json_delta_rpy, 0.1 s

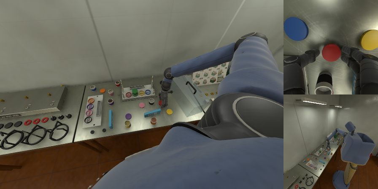R 512 -510 22, -1 0 -100, -94 35 1, 65, tips 0 -44 176, 15 43 178, -15 44 178. Base. Head -30 52. Camera 121 -48 889, 53 -31 -79, -50 -86 0

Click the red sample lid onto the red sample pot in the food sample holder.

{"arm": {"thumb": {"thumb_x": 0.0, "thumb_y": -0.4, "thumb_z": -1.0}}}
